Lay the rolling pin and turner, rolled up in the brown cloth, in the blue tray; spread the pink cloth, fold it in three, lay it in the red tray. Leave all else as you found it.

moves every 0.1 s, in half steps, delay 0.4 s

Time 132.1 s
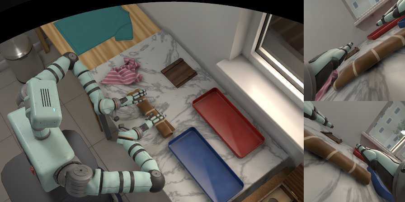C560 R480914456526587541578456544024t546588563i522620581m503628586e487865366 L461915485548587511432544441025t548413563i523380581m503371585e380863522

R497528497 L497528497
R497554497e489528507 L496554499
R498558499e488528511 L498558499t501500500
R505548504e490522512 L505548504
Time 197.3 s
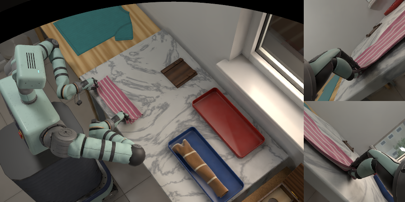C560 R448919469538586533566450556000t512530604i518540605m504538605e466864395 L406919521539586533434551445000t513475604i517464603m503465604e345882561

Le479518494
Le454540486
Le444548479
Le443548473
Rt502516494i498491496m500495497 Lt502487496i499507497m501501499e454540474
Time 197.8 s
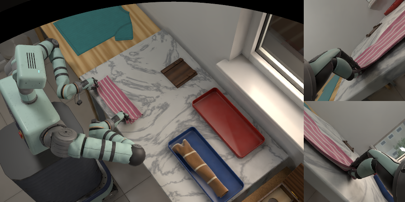C560 R448919469538586532566450556000t512530604i518540605m504538605e466864395 L406919521538586533434551445000t513475604i517464603m503465604e345882562

Rt501504498i500504500m500507500 Lt501497499i501494502m500490502
Rt501487500i501523502m500524501 Lt500510501i501474504m499473503
Rt501478500i502530501m499530500 Lt500517501i500466502m500465503
Rt500478501i501524500m501523500 Li500476500m500475500
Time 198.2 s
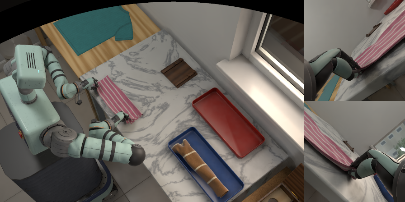C560 R448919469538587532566450556000t512530604i518540605m504538605e466864395 L406919521538587533434550444000t513475603i517464603m503465604e333892557

Ri500513499m501513499 Lt500514500i499486498
Rt500488500i500504499 Lt500515500
R499500498t500487500m500502500 Lt500516500
Rt500486500 Lt500517500
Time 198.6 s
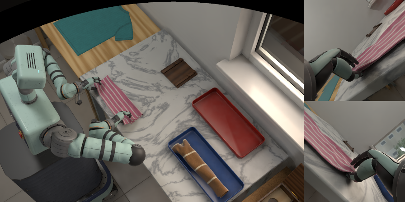C560 R448919470538586533566450556032t513519604i518563607m502563606e466864395 L406919521538586533434551445031t513480604i518438607m503436607e331894555

Rt500485500 Lt499517500
Rt500484500 Lt499518500
Rt500483500 Lt499518500
Rt500483499 Lt499519500
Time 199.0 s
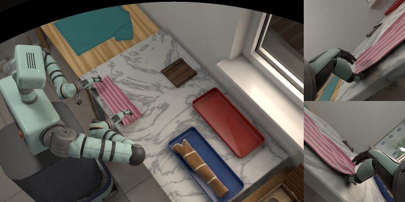C560 R448918470538586533566450556043t513515604i518570605m503571605e466864395 L406918521539586533434551445043t513485603i518430605m503430606e331894555

Rt500483499 Lt499519500
Rt500482499 L497504497t499520499
Rt500482499 L497504497t499522499
R495498496498500501500 L497498497497500503500t499523498
R493484494491500508500t500481499 L493486494493500510500
R495472494485498514500 L493474496489504516500t500521497
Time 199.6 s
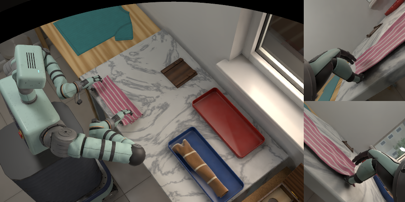C560 R448918470538586533566450556047t513511604i518570605m503571605e466863395 L406918521539586533434551445045t513487604i518430605m503430606e331894555

R500464500485492514500t499495499e515432500 L500466494489510517500t500509498e487520481
R503464503484486512500t500510501e512414501 L506464500490516520500t500490501e446582415
R510472507483478509500t500513501e508412494 L508472515493522517500t500484502e435594387
R517476511483472508500t500511501e501416484 L509478526498526514500t500486501e466544440
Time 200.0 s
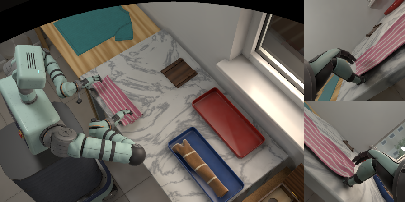C560 R448917469536588530568453557058t513501604i518570605m503571605e467862395 L406916521535588530432547443057t512499604i518430605m503430606e330895555

R521478513483470508500e496422480 L514480523500530515500e502494507
R523478515485468508500t500503500e493430481 L517480520497530516500e517470541
R521478514485468508500 L517480520497530516500
R519478514486470506500 L514478517498530514500
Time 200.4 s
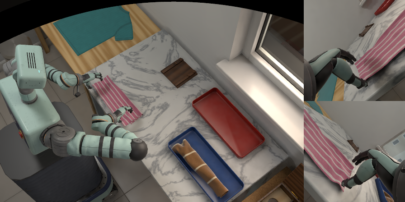C560 R449910470525594522564467569056t513502604i518570605m503571605e469846394 L407910521525595519420531449058t512500604i518430605m503430606e322908541

R516480511486468506500 L513480514496532513500
R510484507488466505500 L509484511497534512500
R505488506493466504500 L504488507498534508500
R503492503495466503500 L501492504498534506500
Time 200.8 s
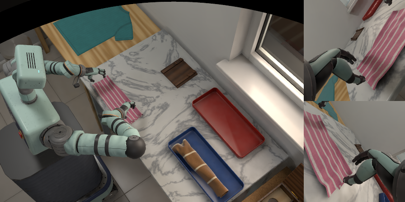C560 R453906473515598515547480586051t513508604i518570605m503571605e468830390 L410907526517598513407520468050t512492604i518430605m503430606e324903546

R500494500497466503500 L499494502499534504500
R498496499498466501500 L500494500498534501500
R498496499498466501500 L498496499498534501500
R498496499498466501500 L498496499499534502500
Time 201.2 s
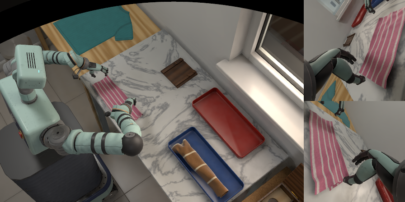C560 R456904474509599509525489596050t513508604i518570605m503571605e466821389 L412904529510599508401511492050t512492604i518430605m503430606e325895555

R498496499496466501500 L498496499499534504500e503488509
R500496500495466503500 L500496500499534504500
R500496500495466503500 L499496502499534504500
R498496499496464501500 L498496501499534504500
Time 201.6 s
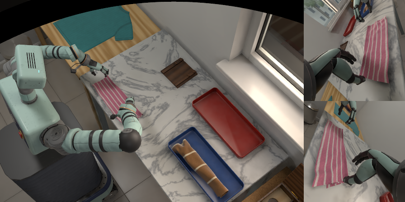C560 R456903475506599509499491600050t513508604i518570605m503571605e464815391 L412903529510599504402509518050t512492604i518430605m503430606e323890559

R498496499498464501500e488480547 L498496499499534504500
R498496499495466503500e494492536 L501496498499534504500
R499496498495466503500 L501496498499534504500
R499496498495468503500 L499494498499534504500
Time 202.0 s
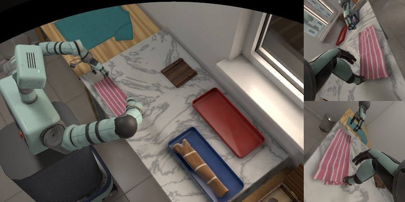C560 R456903475502600507473493596050t513508604i518570605m503571605e461805403 L412903529508600501410506543050t512492604i518430605m503430606e324887561

R498496499496472501500e502508521 L499496498499530504500
R498498499498478501500 L498496499501522504500
hold
R499498498500498500500 L499498498500502500500
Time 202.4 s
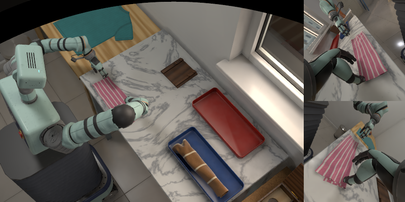C560 R456902475499600505449495586050t513508604i518570605m503571605e459802411 L412903529505600499424504565050t512492604i518430605m503430606e328884563

hold
hold
R503528490500502500500e518532489 L501528498500502500500e502524486
R506560481500504500500e532562478 L502560499500506500500e499542475
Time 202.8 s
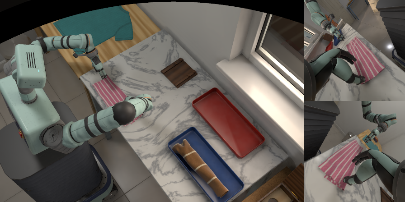C560 R456902475498600503436496577050t513508604i518570605m503571605e459803414 L412902529502600498436503577050t512492604i518430605m503430606e331882564

R507572483500506500500e532572482 L502572499e494546471
R505568489 L501568498
R500552494 L499552498
R497530497 L496530499
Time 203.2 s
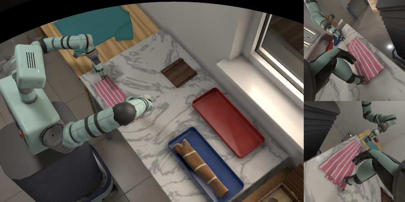C560 R456905474498600502436497577050t513508604i518570605m503571605e461806413 L412905529502600498437503577050t512492604i518430605m503430606e331884563

R496512499 L496512499
hold
hold
Lt501500501m501500500
